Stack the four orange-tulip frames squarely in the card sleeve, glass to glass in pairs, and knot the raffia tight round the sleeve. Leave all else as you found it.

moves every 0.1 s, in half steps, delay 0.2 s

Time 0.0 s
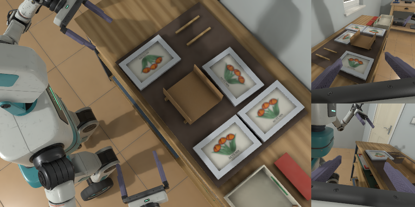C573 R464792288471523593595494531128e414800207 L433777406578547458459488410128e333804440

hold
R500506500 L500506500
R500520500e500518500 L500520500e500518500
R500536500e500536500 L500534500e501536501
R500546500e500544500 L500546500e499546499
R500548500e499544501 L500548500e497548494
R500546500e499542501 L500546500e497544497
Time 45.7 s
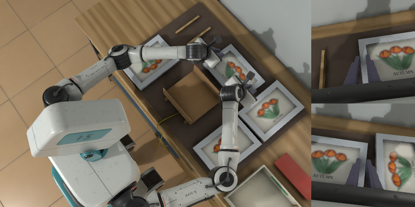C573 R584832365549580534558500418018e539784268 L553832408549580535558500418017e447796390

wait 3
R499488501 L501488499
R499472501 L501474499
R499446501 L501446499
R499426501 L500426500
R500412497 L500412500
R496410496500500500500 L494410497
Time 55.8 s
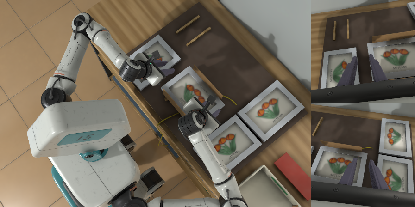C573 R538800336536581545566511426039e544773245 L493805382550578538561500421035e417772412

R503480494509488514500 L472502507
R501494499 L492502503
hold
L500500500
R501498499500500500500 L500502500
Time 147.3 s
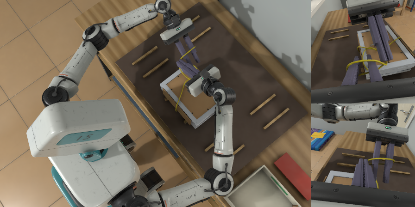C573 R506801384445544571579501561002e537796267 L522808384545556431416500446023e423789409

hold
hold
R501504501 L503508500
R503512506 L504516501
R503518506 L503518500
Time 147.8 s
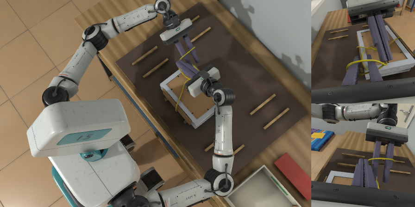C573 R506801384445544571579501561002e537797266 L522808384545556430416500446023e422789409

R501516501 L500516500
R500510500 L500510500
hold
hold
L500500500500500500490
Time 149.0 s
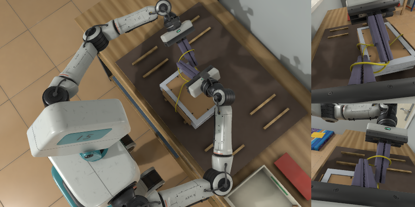C573 R506804385444544570579501562002e536798266 L523812385545556431416500446003e423791408

R509500490 L500492494503498503500
R520500478 L500484492504496504500
R531498463 L499470486504492504500
R539496454 L499462483506488505500
R541498451 L501460484507488507500
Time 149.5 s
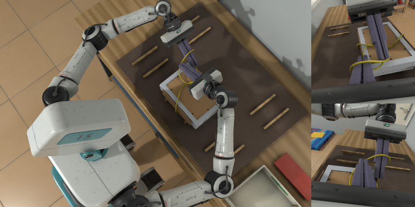C573 R509804382444544570579501561002e537798264 L523811384546559434418500443003e422790409

R541500451 L499460486506488508500
R540500450 L499462489506488508500
R534502447499500499500 L501468490509486508500e496466504
R525508445497500497500 L502474491512484508500e493464505
R521514441 L498474493510482509500
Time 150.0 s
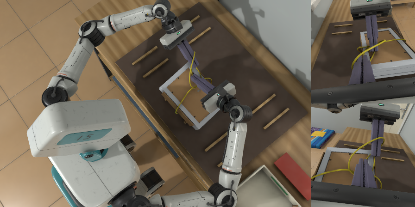C573 R521804368445544571579501561002e539799253 L523802380548568444425498434003e420783410

R519514440497498497500 L498478493510482509500
R520514442 L500490492512484511500
R517520448 L500492503510486509500
R513520455493498499500 L498490514509488505500
R511520467
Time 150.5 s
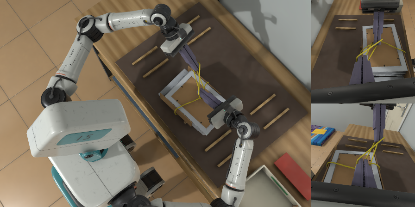C573 R526806354446544571579499561002e540800240 L524797375549577458436499424002e421774411

L495490533507494501500
L495490536507494501500
hold
L495490536
R508518485 L496492529504496498500
R504514493 L495494520503496494500
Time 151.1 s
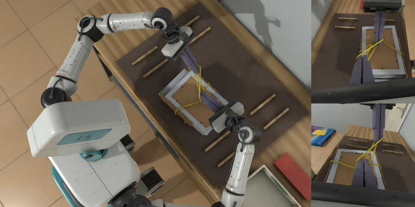C573 R526806352445543572579499561002e539801237 L524797372548578460438498422001e422773410

R502508504490498496500 L493494510500498492500
R501504514491498495500 L493494499495500488500
R507498519491498495500 L490496493489502482500
R511492523493498496500 L484496494483504480500
R515494525494498495500 L483494495480504477500
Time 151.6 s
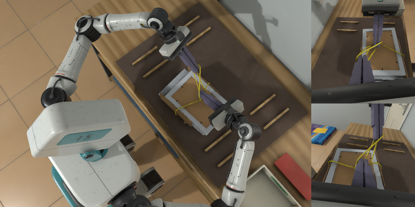C573 R526807353445547569579501562002e540800240 L523796372554573458438500421002e418776412

R515496522496496496500 L484490497482504478500
R514494518497498497500 L487492496485504484500
R511496512497500497500 L491494498489504488500
L494496500494502492500
hold
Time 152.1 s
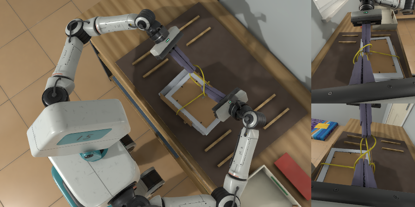C573 R530805359445552565577501564002e541795250 L519793371565554446436500423002e406785414

L500500500
hold
R503500500 L501500499
R506500497 L504496496496498496500
R507498493 L509490490491496489500
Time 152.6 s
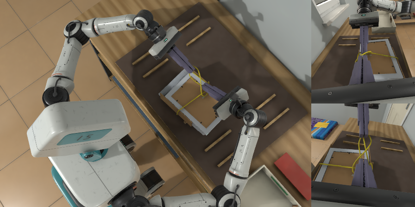C573 R530805360445553565577501564002e541794251 L518793371566550444435501424002e404787414

R509494487501498499500 L515482484486494482500
R513494482 L517478481482492478500
R513496479500498500500 L519478476482490475500
R510502477500496500500 L521478473480490474500
R507508474500496500500 L523478472482492475500
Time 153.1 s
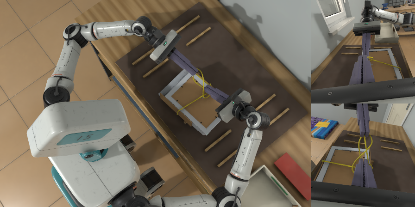C573 R533804357445553564576501565002e541794249 L522789367575533443439500420002e402792413

R506510473500496500500 L521480471485492475500
R503510476 L516484477486492479500
R503510481499498499500 L510488482489494485500
L505492491
hold
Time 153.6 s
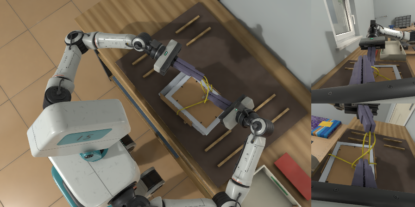C573 R534806350443553563574500567002e541795245 L527784360584508446446500416002e401801411

L500498500499500499500
hold
L497498500
L497498500
hold
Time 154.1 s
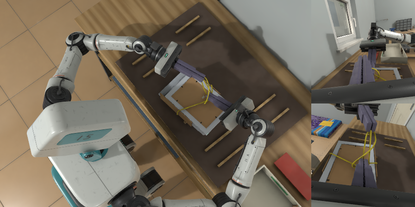C573 R534806350443553562574500568002e541795244 L528784359584506447447500415002e401803410

hold
R496504502499500501500 L500496497498500496500
R488506508500500503500 L498494496495500490500
R479508514503500503500 L498492493491500486500
R474508517503500503500 L500488492489500485500
R471506520504500504500e497508503 L500488492489500482500
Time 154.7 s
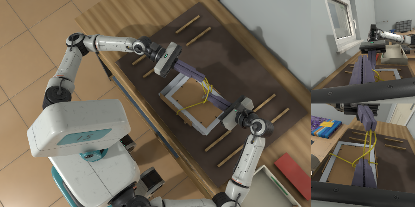C573 R533807350442552562574501568002e541796244 L528783358585502447447501415002e401805409

R471504520504500504500 L500486492489500482500
R477504517503500503500 L498488493491500486500
R485504511503500503500 L500492494494500489500
R490500505 L500496497
hold
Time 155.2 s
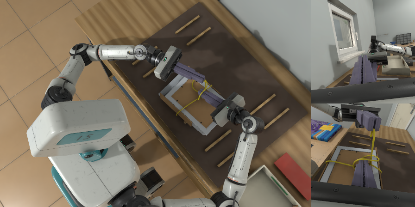C573 R526808355440549564574501568002e540798245 L527780356584484447447500415002e401817403

hold
hold
hold
R499498504503500503500 L504502504503500506500
R496496507507500507500 L509506514506498514500
R492494509512500511500 L515512525512494522500
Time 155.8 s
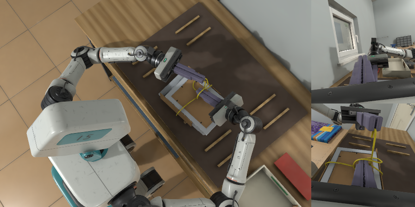C573 R525808356440547565573501568002e540799245 L527779356583482448447501415002e402819401

R489490509512500514500 L520516532517492529500
R489486509515500513500 L519518536519492530500
R491484510516500515500 L517520534517492532500
R489480509516498515500 L517524534517492532500
R493474507516498515500 L516524533517492532500
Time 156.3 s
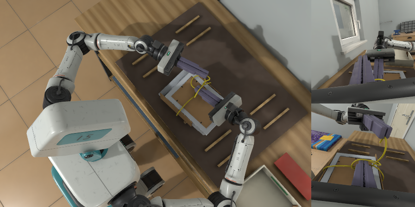C573 R523806358436534569573501568002e538804245 L532782362587506451451501413002e402800411

R495472506515500513500 L516526530514494532500e527444506
R495472506514500515500 L516524530514494532500e534450501
R494476503512498514500 L513518525513494525500e532466497
R497484503509498508500 L508514518511496518500e521474497
R499492501 L503508508505498510500
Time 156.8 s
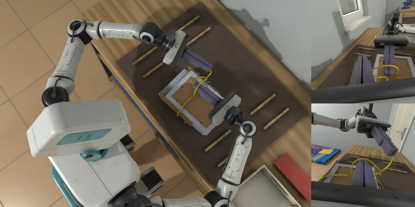C573 R521799360432515572573501569002e536810247 L536789372583539460457500410002e409784414

R499498501501500501500
R500498500
hold
hold
R504500493494500495500 L501502501501498501500
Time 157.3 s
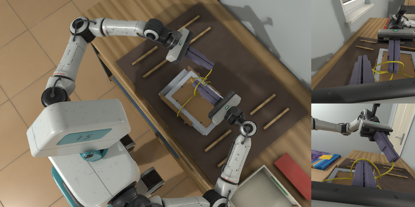C573 R520797361431509572572501569002e535811247 L537791374580547464459500409002e412780413

R510500482490502491500 L503504506503498506500
R518498474485502484500 L505508507505498510500
R524498468481502480500 L506510508505496512500
R524498462478502480500 L506512511505494512500
R523500459479502481500 L508514512505494512500
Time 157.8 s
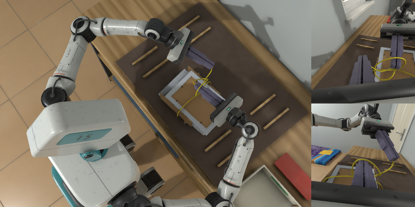C573 R523797357433519572573501568002e537807244 L538792375579551466460500408002e414779413

R521502459479500481500 L508514512505496512500
R518502459481500483500 L506514511506496511500
R514502467485502487500 L506510508505496510500
R511502475488502489500 L505508507
R506500487 L503504503502498504500
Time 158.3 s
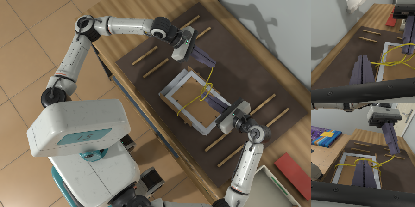C573 R529797346440544566574501567002e541796238 L540796378574562472464500407002e419775411

hold
L500500500
hold
hold
hold
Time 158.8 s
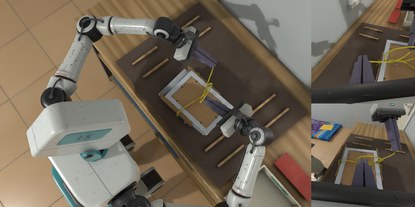C573 R530797343442550564575501566002e542793236 L541797379572565474466501406002e421774411

R499502489500498500500 L500504503
R501506474 L502510504501500501500
R503508457500496500500 L503518508500498503500
R501510445499494501500 L503522508502498504500
R491512441499492501500 L501522511502498504500
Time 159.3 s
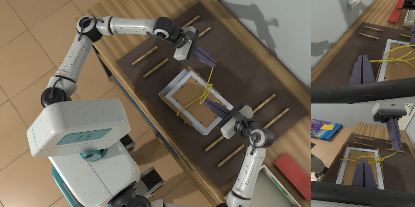C573 R530797340442550564574500567002e541793234 L541798379571565474466501406002e421774411

R478516440499490499500 L499520513
R464518438497488497500 L498518514501498501500
R453520439497486497500 L495518514501498501500
R449520443497486497500 L496516513500498503500
R445518453499486499500 L498514511500498503500
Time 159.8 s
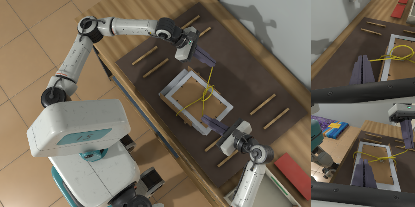C573 R526801324438552559569501572002e539795221 L541804383570567476467500406002e421776411

R442516472497486500500 L500510506501498501500
R437514486497488500500e495498488 L503506503
R433514494499490499500 L506506500500498500500
R435512495499490499500 L506506500
R440512492500490500500 L508504500500496500500
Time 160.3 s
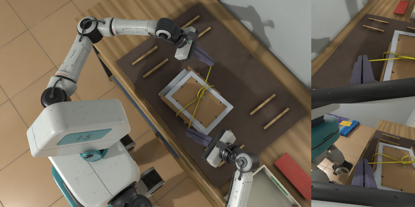C573 R510806314432554550560501580002e535795212 L541807385569568478469501405002e421777411

R448510489500490500500 L510504501
R461506486500492500500 L508502500
R475504489 L507502501501498499500
R488502492
R497500497500498500500 L500500500500498500500
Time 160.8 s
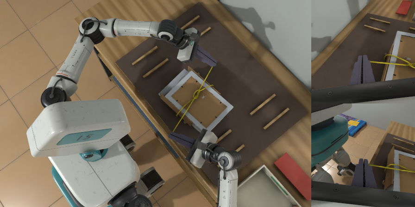C573 R495809311429555544553501585002e534796211 L543808385570569479471500404002e423777410

R500500500 L500500500
hold
hold
R502500504 L503500503
R503502511 L507500507
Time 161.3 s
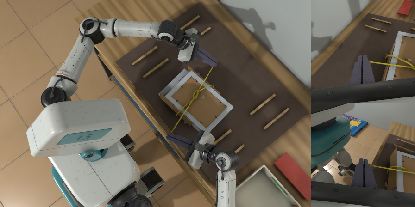C573 R494809310428555543552501586002e534796210 L543809385570568480472501404002e423777410

R505502515 L512500511
R508502518 L515502513
R508502521 L515502516
R508502521 L514502515
R508500518 L512500511
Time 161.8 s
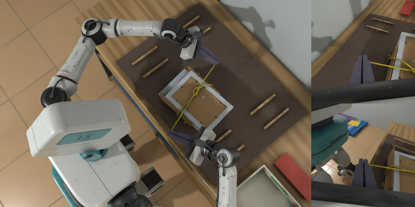C573 R495810314428555543552501586002e535797214 L546809387570569480472500404002e425777409

R506500511 L509500508
R503500506 L504500504
hold
hold
hold
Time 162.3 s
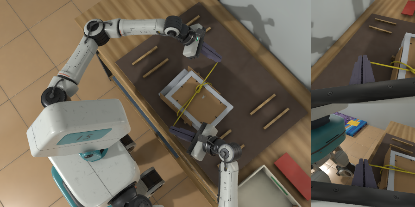C573 R496810317428555543552501586002e536798218 L548809390570568480472500404002e427777408

R497502497 L505502507
R495502493 L509502511
R495502493 L511502512
R494502492 L509502514
L505502510
hold
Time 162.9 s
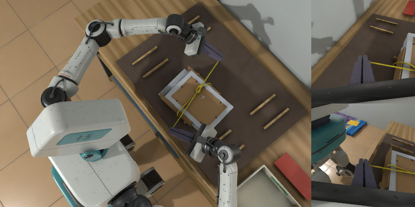C573 R496810316428555543552501585002e536798217 L550809391570569480472500404002e428777407

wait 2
R498500496 L502500504
R494500492
R492500490 L502500504
R492500488 L503500506
R492500488 L505500507
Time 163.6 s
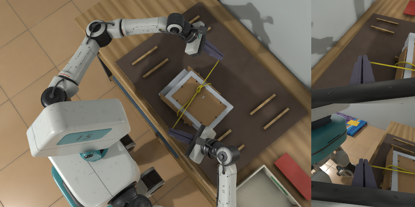C573 R495810315428555543552500585002e536798216 L550809392570569479472500404002e429777407

R491500489
R489502488 L503500508
R488502486 L503498511
R486500485 L505498512
R501500501499498501500 L499498501501498499500
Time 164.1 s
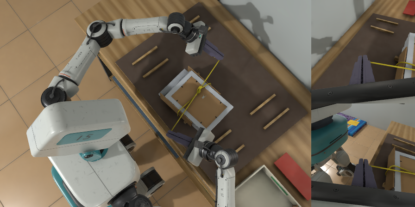C573 R494810313429555544553500585002e535797213 L550810392569569478471499404002e430778407

hold
hold
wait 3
R497500497499498501500 L501500501501500499500
R497500494 L504500501
R498500490 L506500503
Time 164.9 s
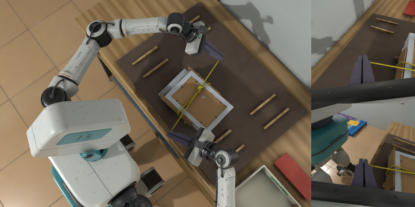C573 R494810313429555544552500585002e535798213 L550809392570569479471500404002e429778407

R496500486 L506500503
R495500485 L507498504
R494500486
R491502483 L506498511
R488502484 L506498514
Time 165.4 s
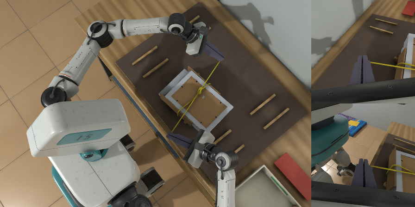C573 R494810312429554544553500585002e534797211 L551810391569569478470499405002e431778406

R500500503499498501500 L499496501501498499500
L497498503
hold
hold
hold
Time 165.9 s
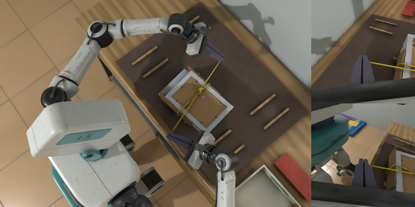C573 R494810311429554545553500585002e534797210 L551809391569569478471499404002e430778406

R499500499
R501500496497498500500 L496500504501498499500
R518498486 L485500511503500497500
R537496477499502501500 L471500520501504499500
R562492467499506501500 L455500526500508497500
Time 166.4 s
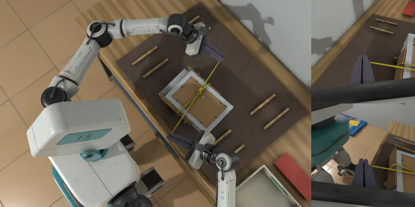C573 R495810311429555544552501585002e534797210 L550810391570568479471500404002e430778407

R580492462500506500500 L441500530498510496500
R589494467500506500500 L432502528498510496500
R594498474499508499500 L430500521498512496500
R597500482499508499500 L428500514498512496500
R597502491497508500500 L427500509498510496500
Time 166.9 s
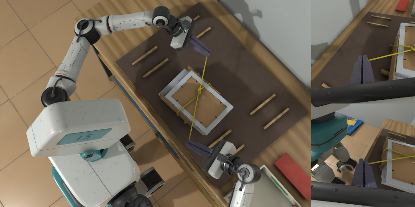C573 R515808302431554548558501582002e532793204 L536810397570566472463500407002e417781412

R598504502497508500500 L427500504498510496500
R598504510499506499500 L425500497500512497500
R596508519499508499500 L427500491500512497500
R593510528497508497500 L427502485500510497500
R591510536497508497500 L430500480500510497500
